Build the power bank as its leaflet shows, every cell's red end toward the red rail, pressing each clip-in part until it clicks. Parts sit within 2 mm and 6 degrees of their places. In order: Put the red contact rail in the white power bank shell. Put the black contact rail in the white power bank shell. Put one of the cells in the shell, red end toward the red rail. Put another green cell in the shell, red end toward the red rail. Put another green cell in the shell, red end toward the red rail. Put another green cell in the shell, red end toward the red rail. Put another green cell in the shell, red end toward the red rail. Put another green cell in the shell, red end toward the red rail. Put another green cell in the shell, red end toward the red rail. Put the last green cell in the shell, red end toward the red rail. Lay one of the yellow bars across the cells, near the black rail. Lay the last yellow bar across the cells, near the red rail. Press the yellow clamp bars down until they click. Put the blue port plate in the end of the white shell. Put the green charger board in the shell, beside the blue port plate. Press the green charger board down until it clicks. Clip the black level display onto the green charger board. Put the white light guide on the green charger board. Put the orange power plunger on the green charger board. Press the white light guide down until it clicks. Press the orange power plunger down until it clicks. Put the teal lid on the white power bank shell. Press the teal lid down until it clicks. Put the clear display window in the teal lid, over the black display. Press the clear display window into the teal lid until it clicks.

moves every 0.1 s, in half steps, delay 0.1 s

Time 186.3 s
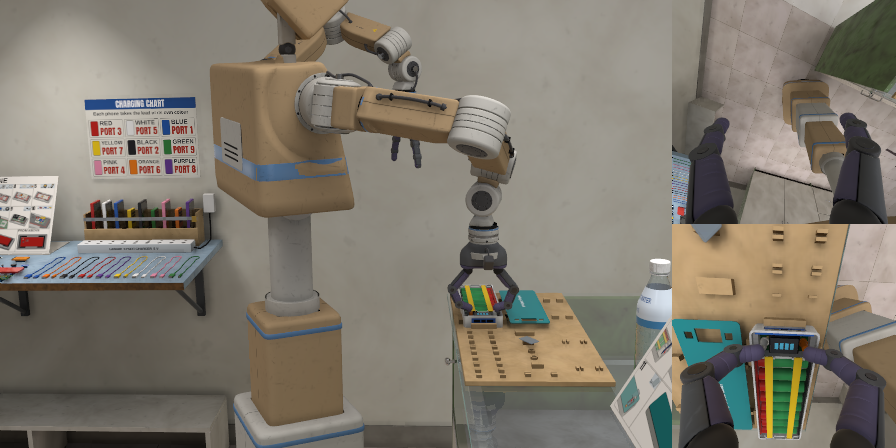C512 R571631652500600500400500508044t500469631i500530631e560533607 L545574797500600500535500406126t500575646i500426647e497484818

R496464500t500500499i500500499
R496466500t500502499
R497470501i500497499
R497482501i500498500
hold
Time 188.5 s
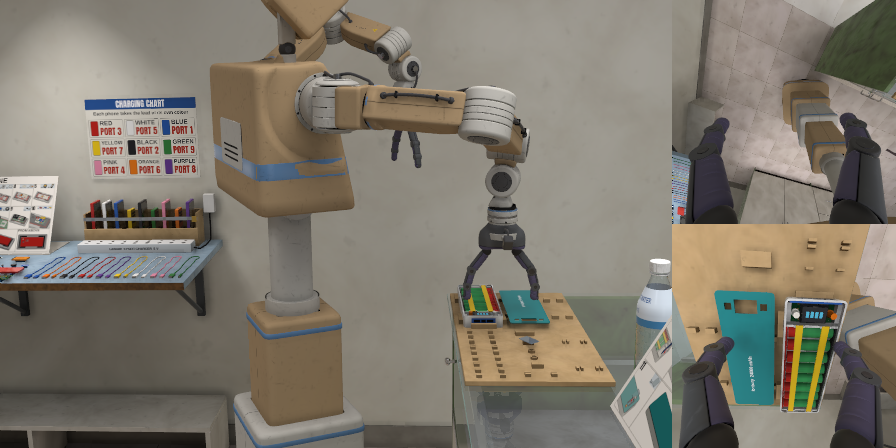C512 R584624660499600500400499508117t500433646i500567647e565529615 L545574797500600500535500406126t500575646i500426647e497483819

R574504558t500505501i500491502
R560510547t500516501i500474501
R537510529t500493498i500512497
R514504511t500491498
hold
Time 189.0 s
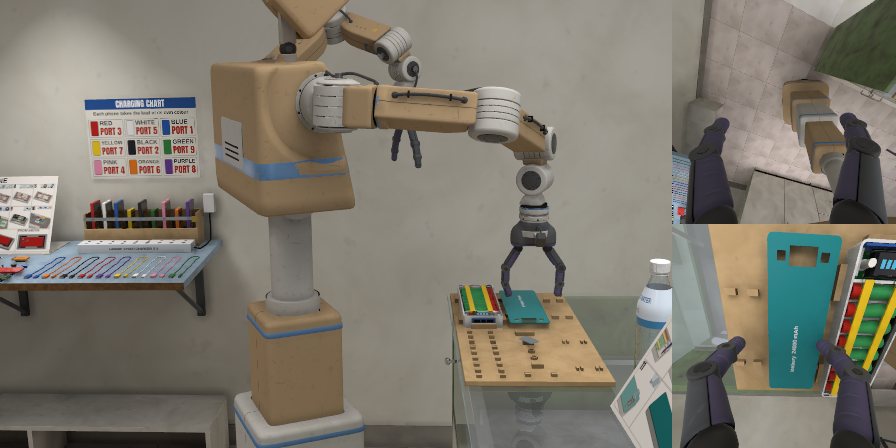C512 R600626672499600500400499508095t500441648i500553650e571531634 L545574798500600500535500406126t500575646i500426647e496483819

hold
hold
R497498501
hold
R498508499
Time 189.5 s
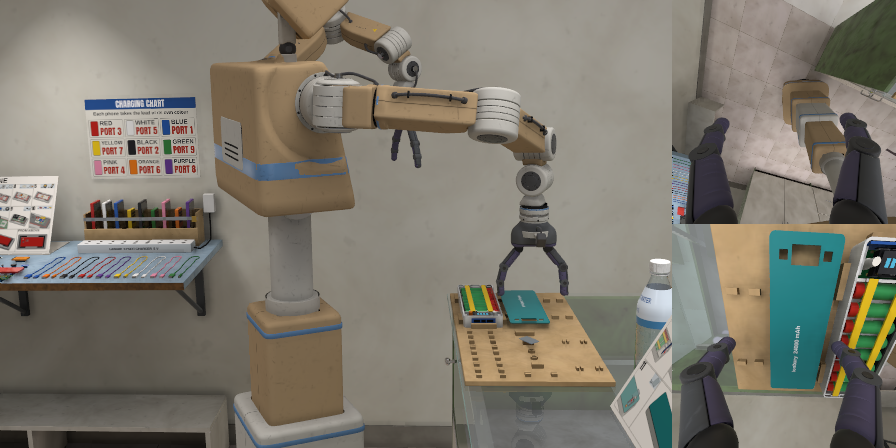C512 R601626672500600500400500508114t500434646i500565647e571531634 L545574797500600500535500406126t500575646i500426647e496483819

R499520497
R499526497
R498524499
R500512500
R505502498
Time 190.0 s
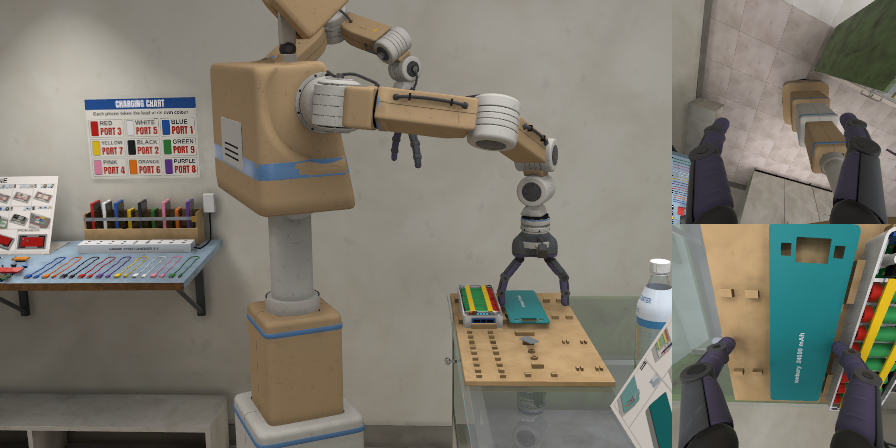C512 R601632671500600500400500508115t500434646i500566647e571534636 L545574797500600500535500406126t500575646i500426647e496483819

R510496498i500499500
R512496499i500497500
R513496500
R511498501i500498500
R504498500
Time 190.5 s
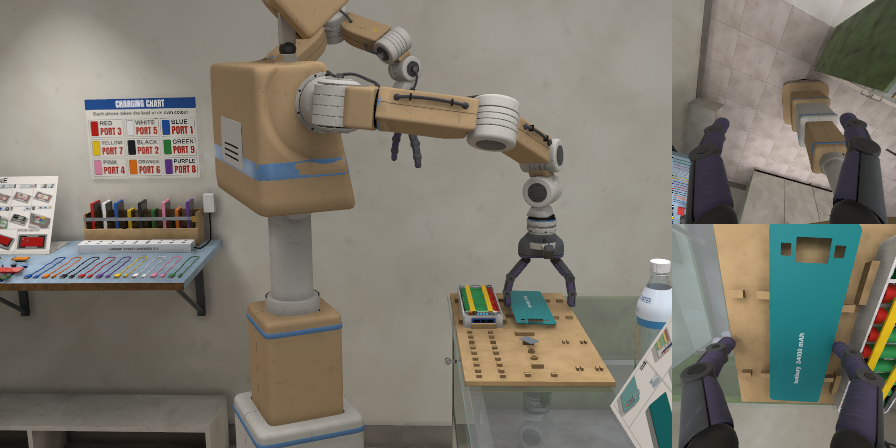C512 R605632671500600500400500508116t500434646i500566646e572535638 L545574798500600500535500406126t500575646i500426647e496483819

Ri500497501
hold
hold
R494488499t500511500i500497501
R489476499
R487466500t500509500
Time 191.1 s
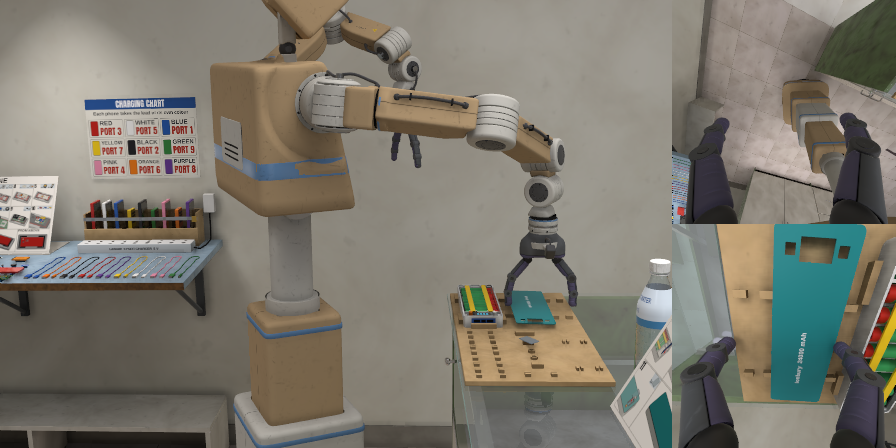C512 R605632671500600500400500508113t500437646i500566646e572534638 L545574798500600500535500406126t500575646i500426647e496483819

R484460501t500505499
R481466502
R479480501t500504500
R479498501t500500501i500486502
R479510501t500498500i500495500
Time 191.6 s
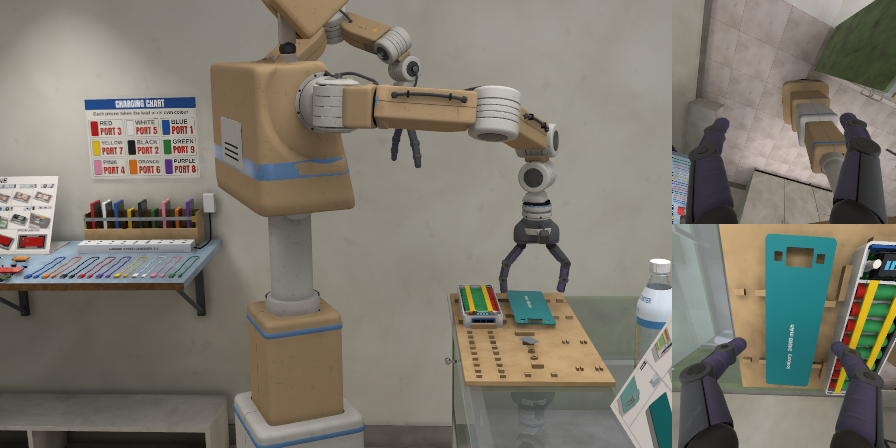C512 R602624671500600500400500508100t500448646i500565647e571530634 L545574797500600500535500406126t500575646i500426647e496483819

R484510501t500498500i500490500
Ri500493499
Rt500501500i500497499
Rt500502500i500497500
Rt500501500i500496500
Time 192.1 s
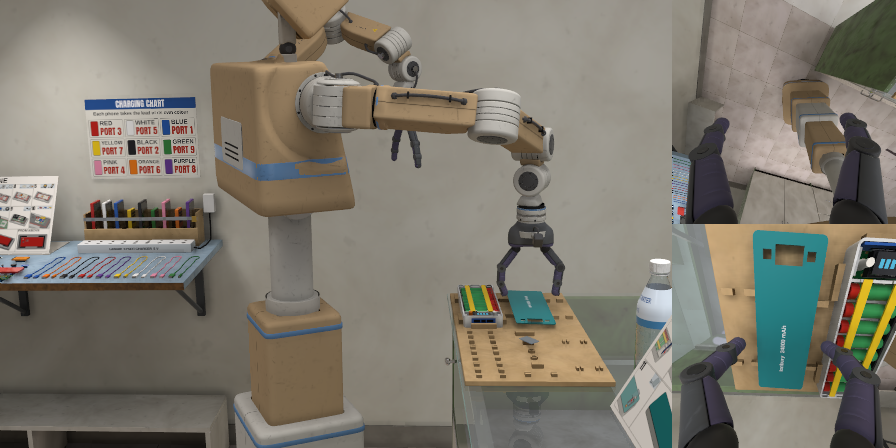C512 R599626672500600500400500508088t500447646i500552647e571531633 L545574797500600500535500406126t500575646i500426647e496483819

Rt500515500i500475499
Rt500502500i500499500
R496498498
hold
hold
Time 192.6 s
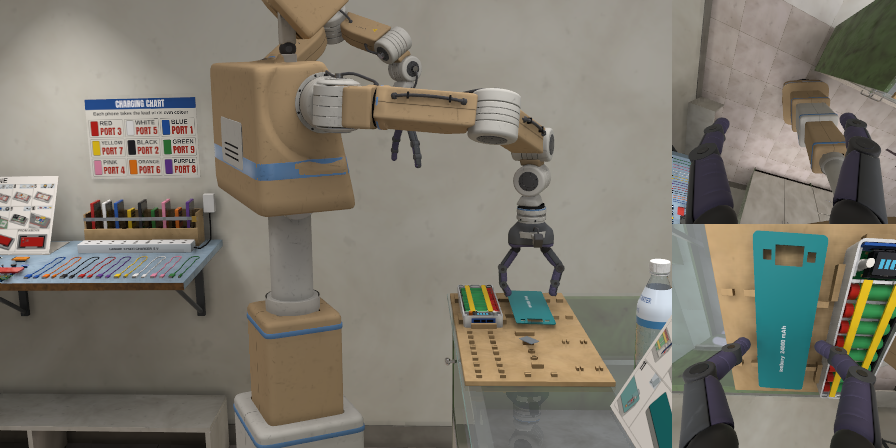C512 R599627671500600500400500508079t500451646i500547647e571531633 L545574798500600500535500406126t500575646i500426647e496483819

hold
hold
R496512500501502503500
R496526500500504504500
R498532499
R498528499
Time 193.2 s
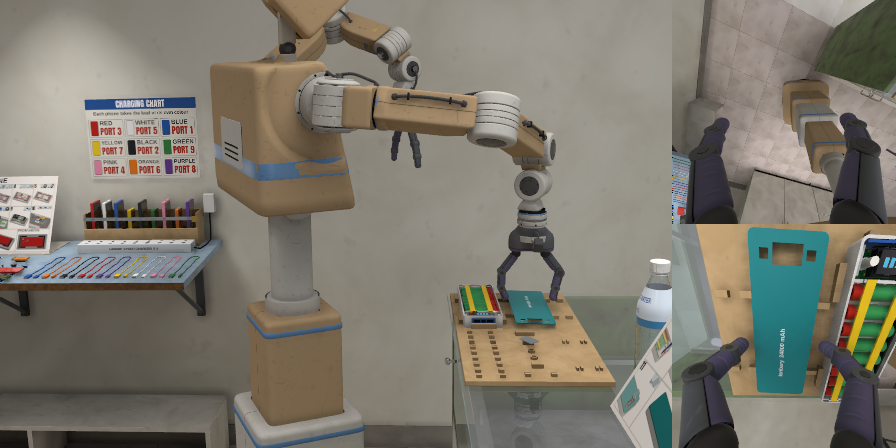C512 R599630671498600500400498509083t500450646i500549647e571533634 L545574797500600500535500406126t500575646i500426647e496483819

R496516500
hold
hold
hold
Rt500503500i500496500
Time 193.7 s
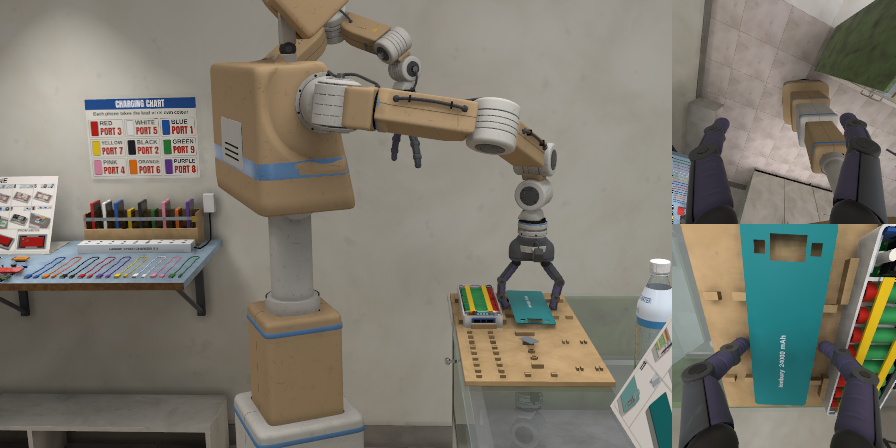C512 R599634671498600500400498509083t500450646i500549647e571536635 L545574797500600500535500406126t500575646i500426647e496483819

hold
Rt500503500i500495500
Rt500503500i500496500
hold
Rt500501500i500496500
Rt500506500i500488499
Rt500512500i500480498
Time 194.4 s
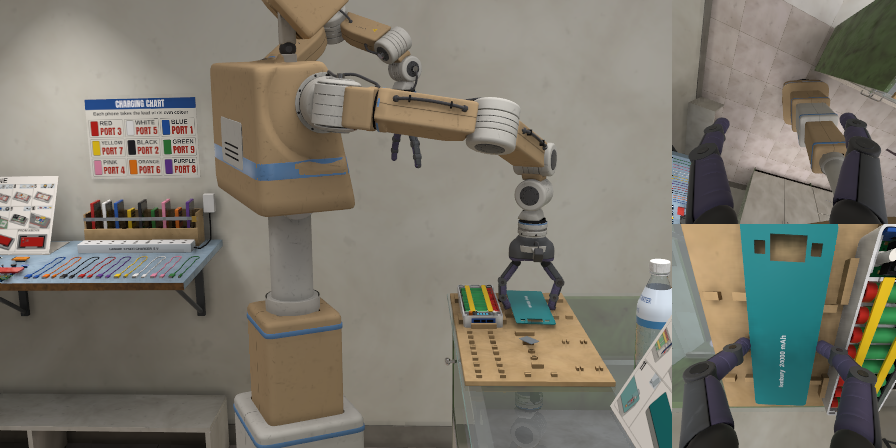C512 R599634671498600500400498509075t500453646i500545647e571536635 L545574798500600500535500406126t500575646i500426647e496483819

Rt500513499i500480497
Rt500516499i500478497
hold
hold
Rt500515498
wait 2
R497490501
R497484501
R496486500t500513499i500480497
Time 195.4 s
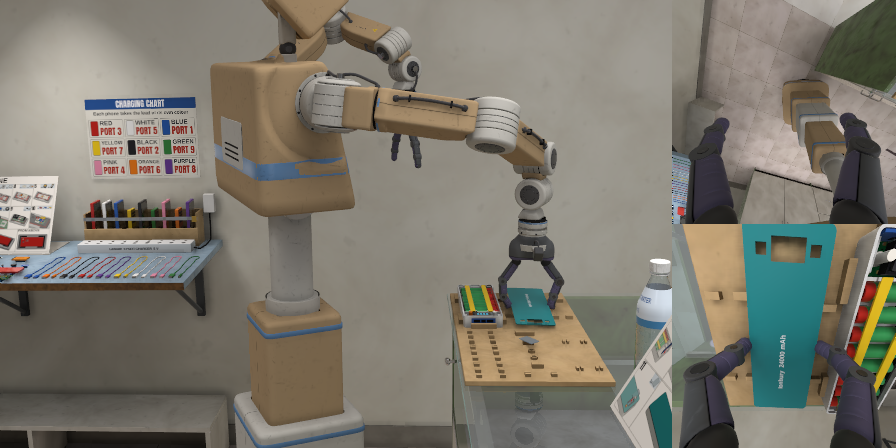C512 R599633671498600500400498510072t500454646i500543647e571536635 L545574798500600500535500406126t500575646i500426647e496483819

R496492500i500481498
Rt500512499
hold
R497494501t500513499
R497484501
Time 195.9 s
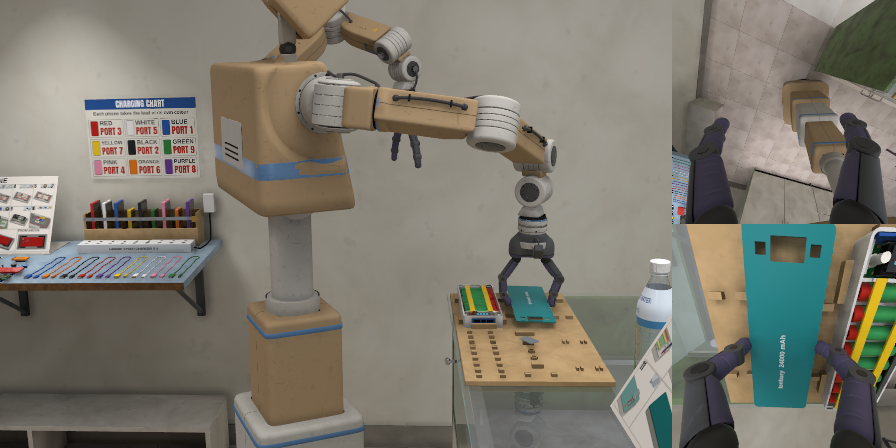C512 R599632671498600500400498510072t500454646i500543647e571535635 L545574798500600500535500406126t500575646i500426647e496483819

R496474500i500480497
R491468500
R481468502
R470472503
R458482504e500488491
